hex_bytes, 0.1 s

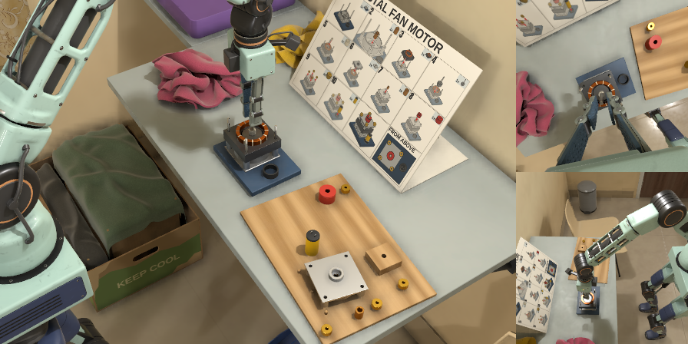R -11 958 1071, 1 100 -1, 41 -1 -91, 21. Base. Camera 1092, 0 73 69, 100 0 0

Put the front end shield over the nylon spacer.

8038A475F8087F9800D94800800800
